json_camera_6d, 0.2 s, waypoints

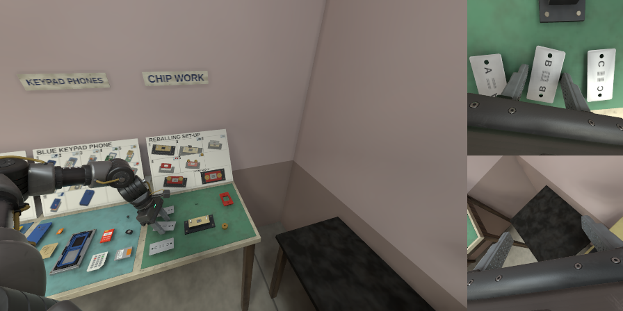R 555 208 271, 6 20 98, 96 25 -11, 110. L -287 285 691, 32 81 49, 3 51 -86, 53. Base. Camera 608, 0 -87 -50
{"right": {"position": [0.555, 0.208, 0.271], "rotation": [0.263, -0.948, 0.178, 0.963, 0.247, -0.107], "gripper": 0.110}, "left": {"position": [-0.287, 0.285, 0.691], "rotation": [0.945, -0.294, -0.140, 0.030, 0.506, -0.862], "gripper": 0.053}, "base": [0.000, 0.000, 0.000]}

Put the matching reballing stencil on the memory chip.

{"right": {"position": [0.555, 0.208, 0.272], "rotation": [0.263, -0.948, 0.178, 0.963, 0.247, -0.107], "gripper": 0.110}, "left": {"position": [-0.287, 0.285, 0.690], "rotation": [0.943, -0.301, -0.144, 0.030, 0.505, -0.863], "gripper": 0.040}, "base": [0.000, 0.000, 0.000]}
